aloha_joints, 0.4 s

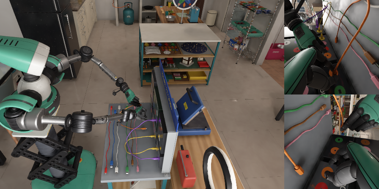R joints 96 9 -126 67 7 -7 39, 663 67 857, 77 0 -64, 0 100 -1, 8, tips 15 31 124, 16 62 125, 6 44 74, -10 40 66, -22 39 60. L joints 96 55 -120 90 -10 8 32, 618 207 866, 76 1 -65, -1 100 0, 2, tips 15 -34 124, 16 -58 126, 7 -45 63, -10 -43 56, -22 -42 51. Torso joints 263. Base. Camera 568 -888 1840, 5 78 -62, 100 -5 2
[1.671, 0.963, -2.092, 1.567, -0.169, 0.139, 0.558, 0.02, 0.015, -0.034, 0.124, 0.016, -0.058, 0.126, 0.007, -0.045, 0.063, -0.010, -0.043, 0.056, -0.022, -0.042, 0.051, 1.671, 0.161, -2.195, 1.165, 0.124, -0.128, 0.686, 0.08, 0.015, 0.031, 0.124, 0.016, 0.062, 0.125, 0.006, 0.044, 0.074, -0.010, 0.040, 0.066, -0.022, 0.039, 0.060, 0.263, 0.000, 0.000, 0.000]

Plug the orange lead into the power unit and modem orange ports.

[1.674, 0.962, -2.094, 1.569, -0.169, 0.136, 0.559, 0.00, 0.016, -0.043, 0.121, 0.018, -0.048, 0.123, 0.007, -0.045, 0.062, -0.011, -0.042, 0.056, -0.022, -0.042, 0.051, 1.652, 0.208, -2.164, 1.210, 0.094, -0.143, 0.672, 0.10, 0.016, 0.029, 0.124, 0.015, 0.065, 0.125, 0.006, 0.044, 0.074, -0.010, 0.041, 0.066, -0.021, 0.039, 0.060, 0.263, 0.000, 0.000, 0.000]
